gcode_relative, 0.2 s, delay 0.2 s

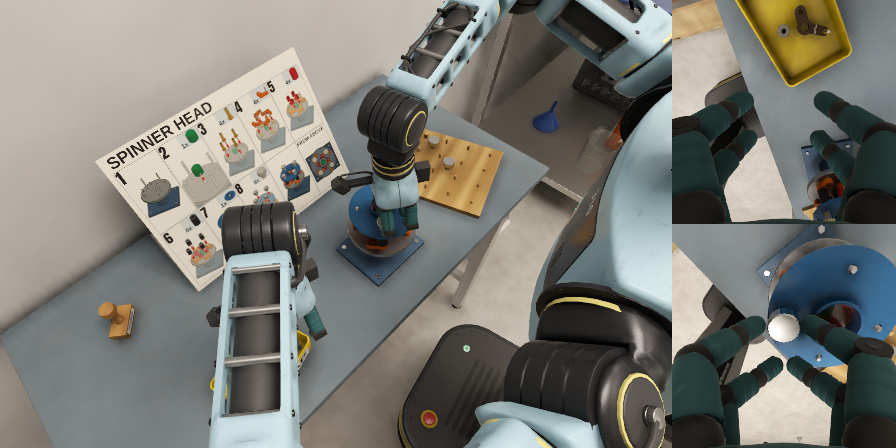R 356 38 165, -6 -6 -100, 69 -72 0, 26, tips 19 -22 131, 19 21 131, -19 10 127, -19 -8 127. L 385 275 175, 0 0 -100, 91 -42 0, 46, tips 19 31 131, 19 -31 131, -19 -32 131, -19 31 131. Base. Camera 184 406 739, 36 -44 -82, -82 -57 -5

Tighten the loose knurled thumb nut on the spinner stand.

T1 G91 G1 X4.0 Y0.5 Z0.0 A0.0 B0.1 C25.4 S28.3
T1 M100 (middle) 0.0 4.8 1.4
T1 M100 (ring) 0.0 -3.7 1.4
T2 G91 G1 X0.0 Y0.0 Z0.0 A0.0 B0.0 C0.0 S45.7
